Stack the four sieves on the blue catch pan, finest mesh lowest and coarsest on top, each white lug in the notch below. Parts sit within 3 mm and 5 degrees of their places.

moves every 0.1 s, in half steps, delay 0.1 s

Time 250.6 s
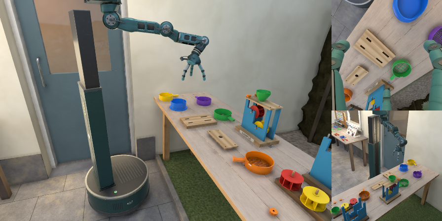C523 R545582582500600500586500551148t500416653i573542653m427542653e497504589

hold
R503504503501496498500
R508510507501492496500
R510518517503482497500
R510530528505470498500e484560517
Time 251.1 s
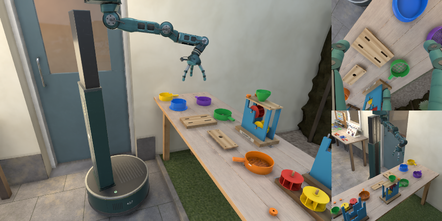C523 R546583583502600501584498555148t500416653i573542653m427542653e497504589

R515540545505458493500e476586527
R521546562504450484500
R514544574502444484500
R487538587497442497500
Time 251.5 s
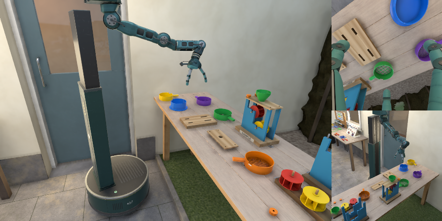C523 R550591593507600505562491578148t500416653i573542653m427542653e493521594

R465528594493446508500
R456520584492456514500
R461512564493466512500
R475508542496478509500
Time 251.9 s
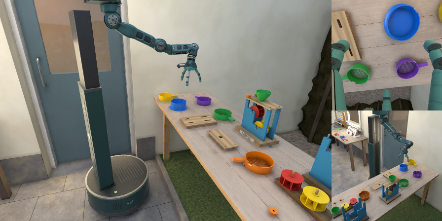C523 R543597611500600503531498595148t500416653i573542653m427542653e486531606

R484504524498488506500
R494500510
R497500503499498502500
R500500500
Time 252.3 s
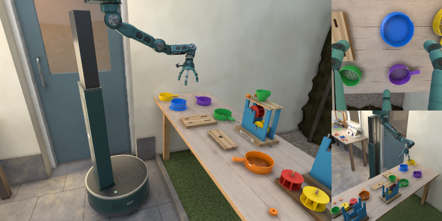C523 R540597615496600501523500597148t500416653i573542653m427542653e484531610

hold
hold
B500500499
B499500495
B498500487
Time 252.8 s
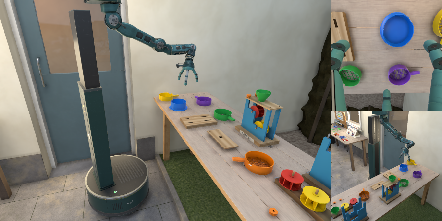C523 R540597615496600500523501597148t500416653i573542653m427542653e484531610

B497500478
B496500470
B495500462
R501500496 B493500455
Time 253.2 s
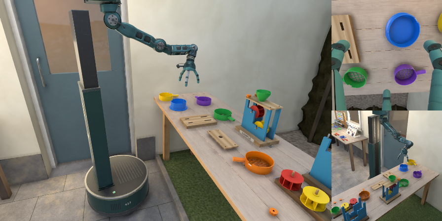C523 R541597607496600501528501596148t500416653i573542653m427542653e485531605

B492500448
B491500441
B491501435
B490501430
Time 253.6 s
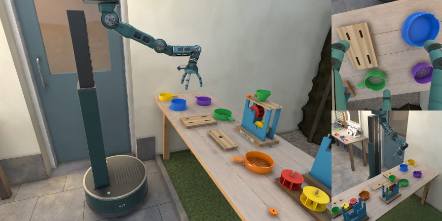C523 R541597584496600501542501591148t500416653i573542653m427542653e486530590

R499500497 B489501426
B489501422
B488501418
B488501415
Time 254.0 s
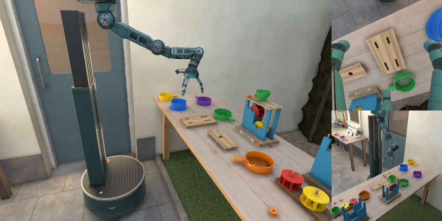C523 R536598551496600502560501580148t500416653i573542653m427542653e483531569

B487501413
B488501413
B487501413
B488501413
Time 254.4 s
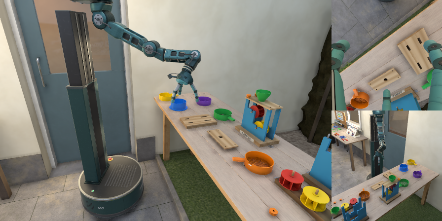C523 R521597515497600503578500563148t500416653i573542653m427542653e474531545

B487501414
B488501417
B488501420
B489501424
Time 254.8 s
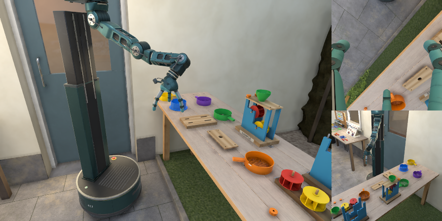C523 R498598484498600504591500542148t500416653i573542653m427542653e460531524

B490501429
B491501435
B491501440
R501500503 B492501446
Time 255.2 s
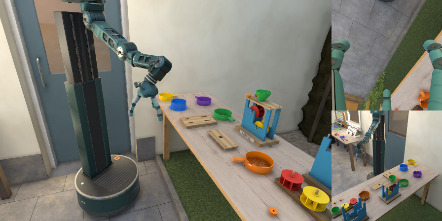C523 R472597462499600504598500522148t500416653i573542653m427542653e444531510

R501500503 B493501453
B495501461
B496501469
B497501476
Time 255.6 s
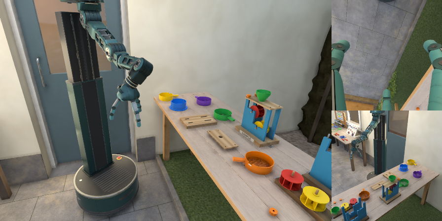C523 R453597452499600504600500508148t500416653i573542653m427542653e432531503

R504500500 B497501484
R504500501 B499501492
B503501499
R501500503 B511501500
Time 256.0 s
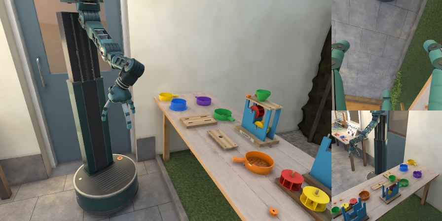C523 R446597448500600504600500503148t500416653i573542653m427542653e427530500

B520501500
B530500497
B539500495
B547500495
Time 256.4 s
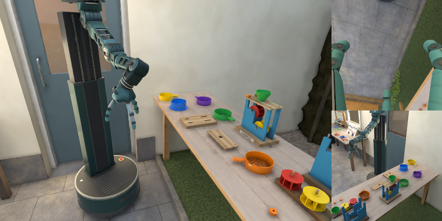C523 R453597445500600504600500504148t500416653i573542653m427542653e434531496

B553500497
B559500497
B564500497
B569500497
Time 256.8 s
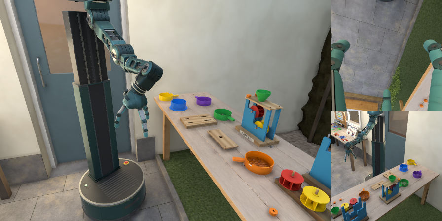C523 R468597429500600504600500503148t500416653i573542653m427542653e449531481

B572499497
B573499498
B573499499
B572499500
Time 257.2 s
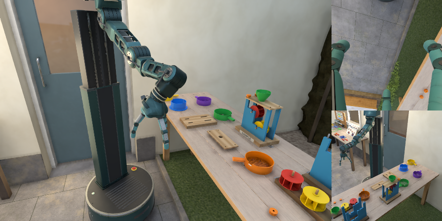C523 R489597408499600504600501503148t500416653i573542653m427542653e470531460

B570499500
B566499501
B561500502
B556500502
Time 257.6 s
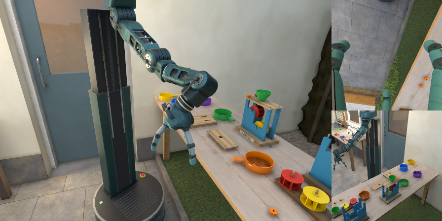C523 R510598388499600504600501503148t500416653i573542653m427542653e490531440

B549500501
B541500499
B533500500
B525500500
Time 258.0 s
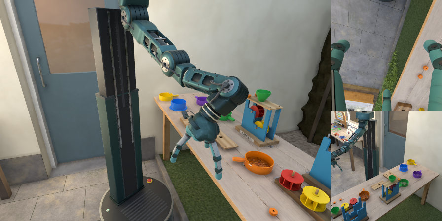C523 R525598373499600504600501503148t500416653i573542653m427542653e506531425

B515500500
hold
hold
hold
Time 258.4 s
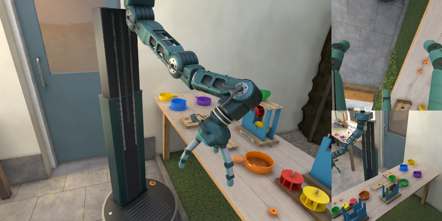C523 R530598368499600504600501503148t500416653i573542653m427542653e511531420

hold
hold
hold
hold
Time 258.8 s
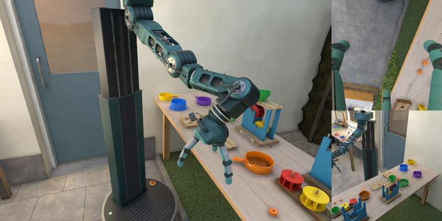C523 R529597369500600504600500503148t500416653i573542653m427542653e510531421

hold
hold
R499500502
R500508500e500508500
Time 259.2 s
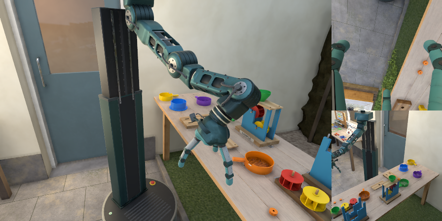C523 R530597369499600504600500503148t500416653i573542653m427542653e511531421

R501520498e500520500
R500534500e500534500
R500544500e501538498
R500554500e501536496
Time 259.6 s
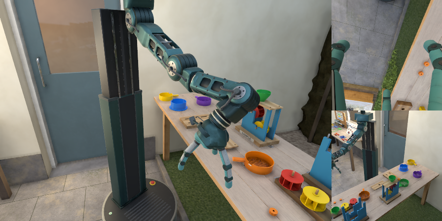C523 R530601369499600504600501503148t500416653i573542653m427542653e511534421

R500550500e501538498
R500544500e500540500
R500542500e500540500
R500540500e500540500
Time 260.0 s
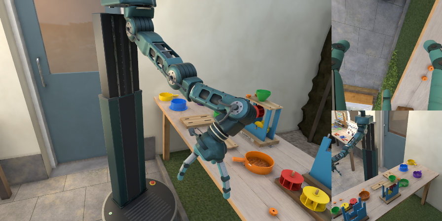C523 R530612369499600504600500503148t500416653i573542653m427542653e511542420

R500540500e500540500
R500538500e500542500
R500540500e500542500
R500540500e500544500
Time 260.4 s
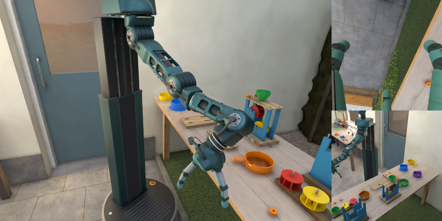C523 R530620369499600504600500503148t500416653i573542653m427542653e511551420

R500542500e500544500
R500540500e500544500
R500542500e500542500
R500542500e500542500
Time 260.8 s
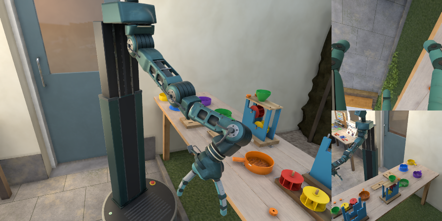C523 R530629369499600504600500503148t500416653i573542653m427542653e511560420

R500536500e499546502
R500522500e499542502
Re499524502
hold
